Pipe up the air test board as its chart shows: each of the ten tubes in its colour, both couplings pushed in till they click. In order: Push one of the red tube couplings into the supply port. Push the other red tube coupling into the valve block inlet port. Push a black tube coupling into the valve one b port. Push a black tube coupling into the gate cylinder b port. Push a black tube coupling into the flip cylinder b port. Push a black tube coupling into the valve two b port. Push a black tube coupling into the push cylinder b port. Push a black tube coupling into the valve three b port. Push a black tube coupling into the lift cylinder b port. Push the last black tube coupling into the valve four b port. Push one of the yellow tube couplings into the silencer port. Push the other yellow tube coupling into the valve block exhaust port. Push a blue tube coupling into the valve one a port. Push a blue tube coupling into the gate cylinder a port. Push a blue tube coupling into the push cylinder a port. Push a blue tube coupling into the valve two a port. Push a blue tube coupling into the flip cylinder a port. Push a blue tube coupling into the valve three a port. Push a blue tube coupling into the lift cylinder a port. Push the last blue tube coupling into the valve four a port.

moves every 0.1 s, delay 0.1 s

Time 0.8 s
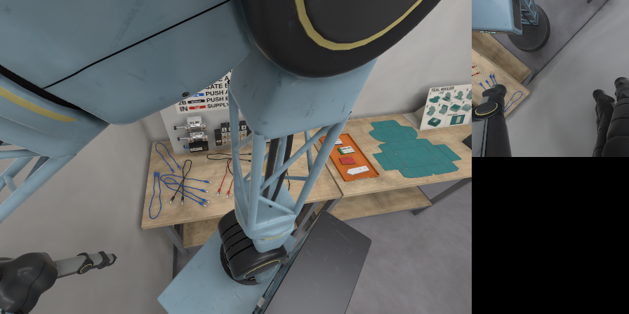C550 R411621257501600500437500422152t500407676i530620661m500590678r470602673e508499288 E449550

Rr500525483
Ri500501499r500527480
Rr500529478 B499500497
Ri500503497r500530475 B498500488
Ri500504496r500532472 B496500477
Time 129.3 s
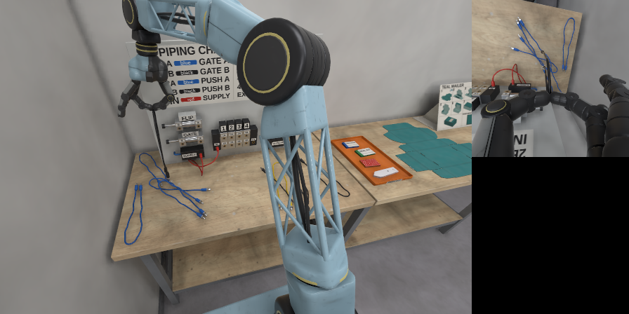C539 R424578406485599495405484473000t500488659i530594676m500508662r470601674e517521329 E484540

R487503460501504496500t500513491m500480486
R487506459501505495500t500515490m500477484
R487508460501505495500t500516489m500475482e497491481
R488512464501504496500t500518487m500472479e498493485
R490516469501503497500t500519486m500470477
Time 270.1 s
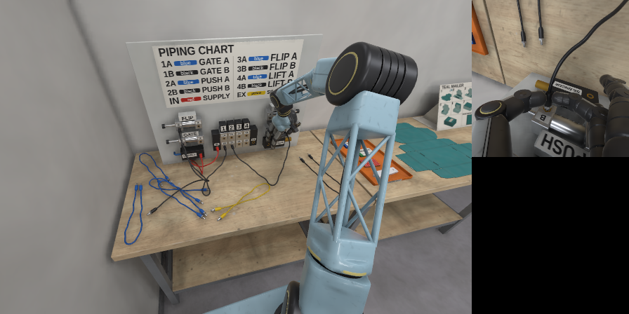C539 R565647471525590537411536472008t500481658i530594676m500513661r470595677e562530343 E484540

Rt500495500m500505500
Rm500505500
Rt500504500i500530481m500497500r500529481
Rt500507499m500494499
hold
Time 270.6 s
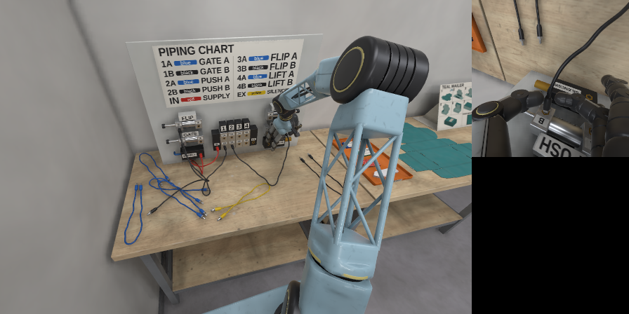C539 R565648470523588540411536473012t500479658i530610668m500515661r470610668e562529342 E484540

Rt500506500m500494500
Rt500501499i500502499m500496498
Rt500507495i500495504m500487492r500498502
Rt500514491i500493506m500478485r500494505
Rt500516490i500490508m500475483r500490508
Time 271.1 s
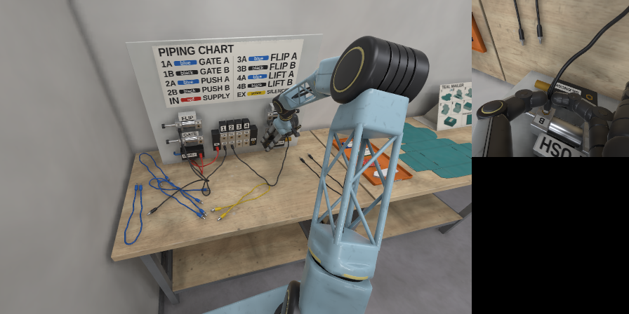C539 R565648470523589540411536473004t500483658i530621660m500511660r470623659e562529342 E484540

Rt500516490i500493505
Rt500517490i500495503m500475483r500492506
Rt500517489i500498501m500474482r500492505
Rt500518489i500501499m500473481r500492505
Rt500518488i500503498r500492505
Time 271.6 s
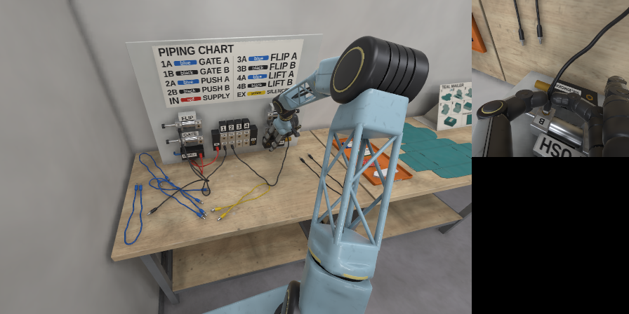C539 R565648470523589540411536473003t500484658i530604673m500511660r470610669e562529342 E484540

Rr500492505
Rm500472480r500492504
hold
R499498501
R499497502r500496502
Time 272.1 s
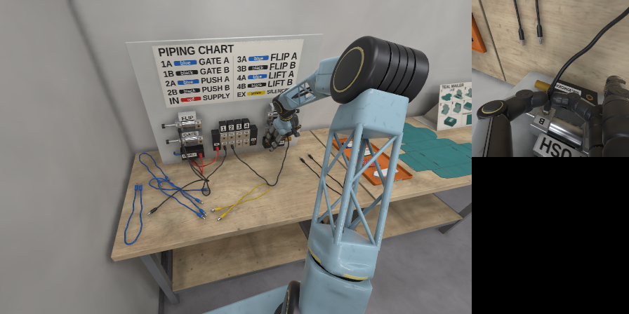C539 R565648470523589540411536473003t500484658i530604673m500510661r470599675e562529342 E484540

R499496503
R499496504
R499496505
R498497506
R498498507
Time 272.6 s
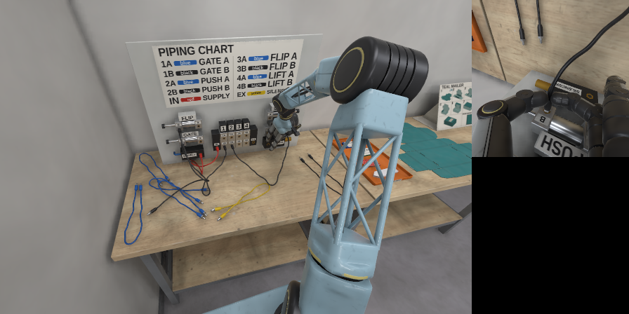C539 R565647471523589540411536472003t500484658i530604673m500511661r470595676e562530343 E484540

R498498508
R498498507
R498498506
hold
hold
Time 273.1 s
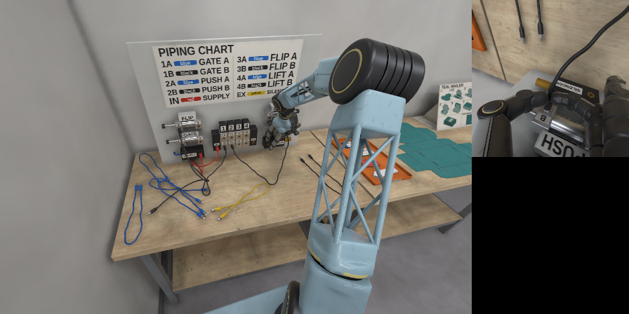C539 R565647472523589540411536472003t500484658i530604673m500511661r470595676e562530344 E484540

Rt500516490i500505496m500475483r500502499
R498498504t500511494m500484490r500514492
R498498503t500501498i500514490m500500497r500519489
R499498501t500494500i500522483m500509499r500525483
R500498497t500489499i500520485m500514499
R501498493t500487500i500510491m500515500r500512491
R503494487t500492500i500503497m500507501
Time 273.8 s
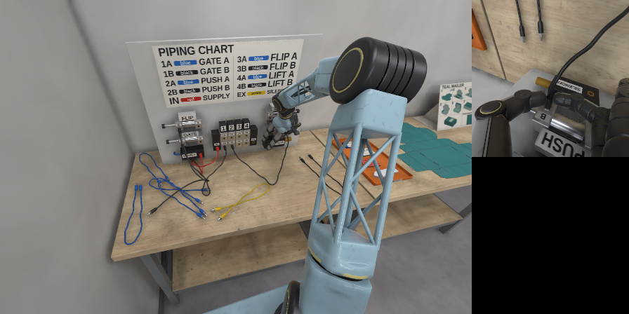C539 R565646471523588541411536473018t500478658i530623659m500520659r470621660e562529342 E484540

R504490481t500498500
R505483473499501500500i500501499m500498500
R506480466497502500500
R504481460494505499500m500499500
R498485458491509498500
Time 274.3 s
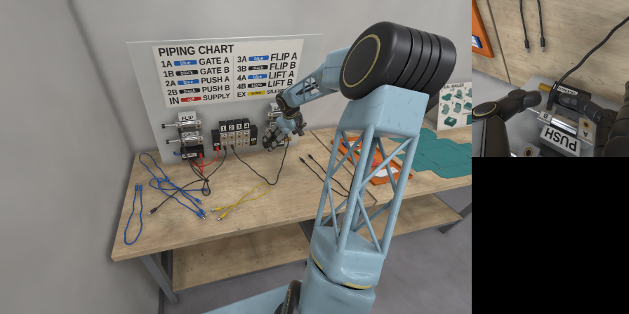C539 R567639457524589538410535474026t500474658i530624657m500524660r470625657e560520329 E484540

R485492461489516500500
R474498465490523501500
R463503471493528502500e482502508
R454504476497532503500e481504511
R450504478499533503500e479504512
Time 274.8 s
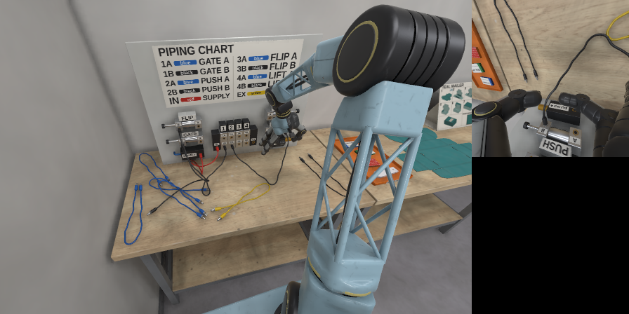C539 R555636437532594515405531505026t500474658i530624657m500524660r470625657e551518327 E484540

R448505479499533504500
R448505479500533504500
R449505478501533503500
R449505478501533503500
R449505478502533504500
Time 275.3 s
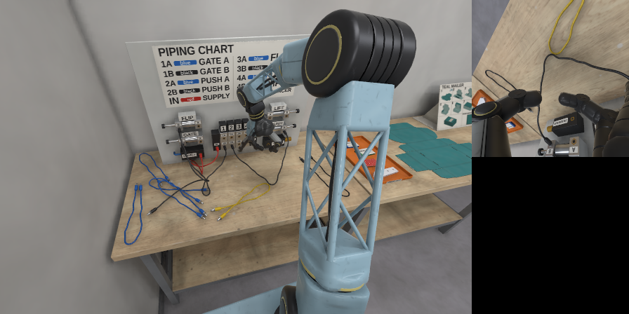C539 R527639425529596497425525561026t500474658i530624657m500524660r470625657e539519331 E484540

R450505479502533503500
R450504478502533503500
R449504478503532502500
R450504477503532502500
R450504477504533502500
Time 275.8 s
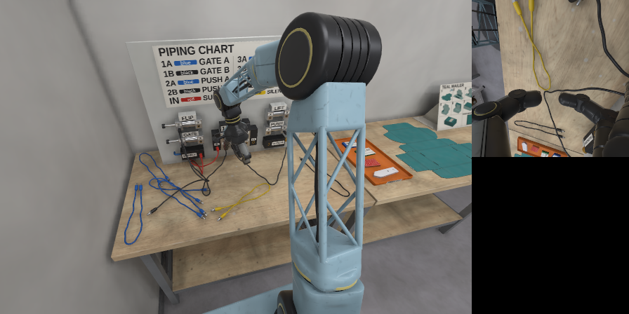C539 R499642413520597487474518595026t500474658i530624657m500524660r470625657e529519330 E484540

R451505478504533501500e485499496
R450505478504532500500
R450505478503532500500
R450504477503532500500
R450504477504533499500
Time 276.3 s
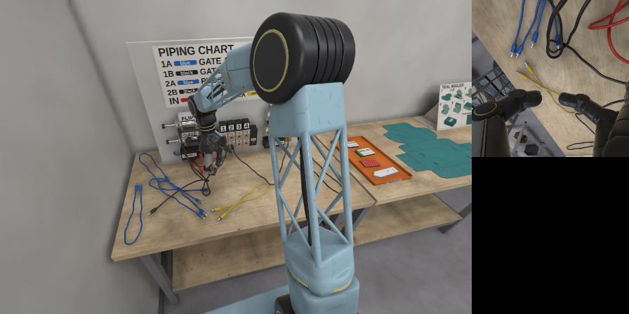C539 R472644400511598485535511593026t500474658i530624657m500524660r470625657e518519327 E484540

R450505478504533499500
R450505478503532498500
R450504478503532498500
R450504477503532498500
R450504477502532498500
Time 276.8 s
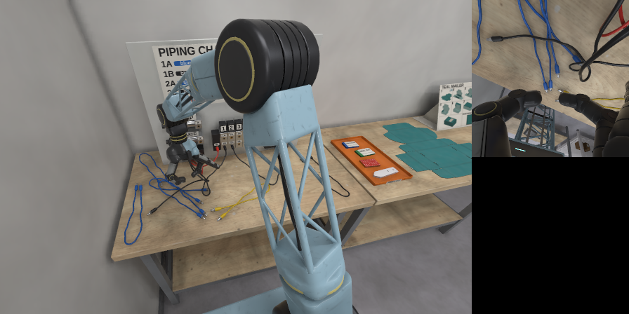C539 R444647388506599486583503555026t500474658i530624657m500524660r470625657e505520322 E484540

R450505478501532497500
R450505478501532497500e473509497
R450506478501531497500e474510498
R455511481499527497500
R461518484498522498500
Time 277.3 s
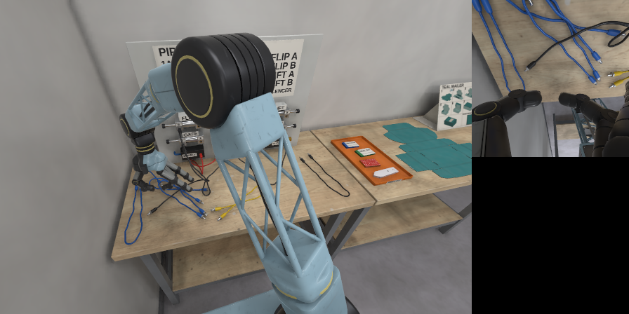C539 R417650376504599485600496498026t500474658i530624657m500524660r470625657e489526321 E484540

R472524489498514500500
R482525493498508501500
R492522498
R498516500
R501507500
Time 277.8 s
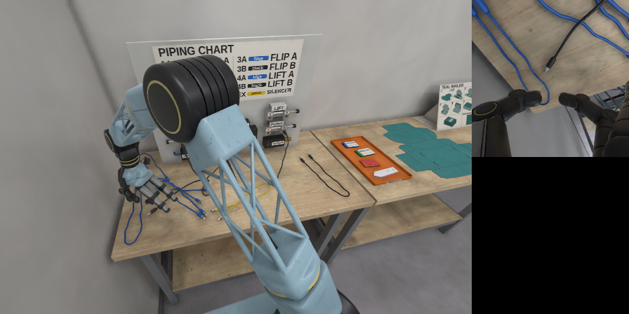C539 R405662371502598481598494479026t500474658i530624657m500524660r470625657e481532324 E484540

R501502500
hold
hold
hold
hold
R502504503499501499500t500499500m500501500
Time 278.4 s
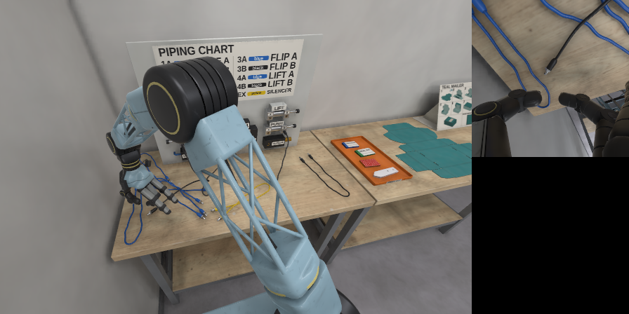C539 R405663371501598481598495479026t500474658i530624657m500524660r470625657e481532324 E484540

R504510506497502498500
R505516511495502497500
R506519513495503496500
R506517511495503496500
R504512508
